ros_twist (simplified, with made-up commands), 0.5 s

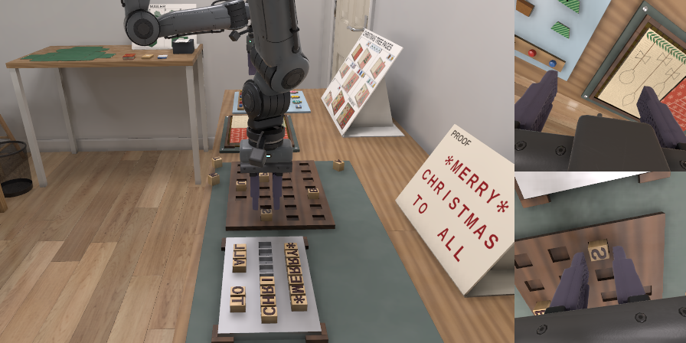R 153 -413 55, 0 0 -100, -94 35 0, 30. L 395 242 148, 0 0 -100, 0 -100 0, 94. Base. Camera -122 -1081 465, 32 84 -43, 93 -36 -1

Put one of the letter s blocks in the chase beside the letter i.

right_twist: {linear: {x: 0.002, y: -0.001, z: -0.027}, angular: {x: 0.00, y: 0.00, z: 0.00}}
right_gripper: {position: 0.030}
left_twist: {linear: {x: 0.000, y: 0.000, z: 0.000}, angular: {x: 0.00, y: 0.00, z: 0.00}}
left_gripper: {position: 0.094}
cmd_vel: {linear: {x: 0.000, y: 0.000}, angular: {z: 0.000}}
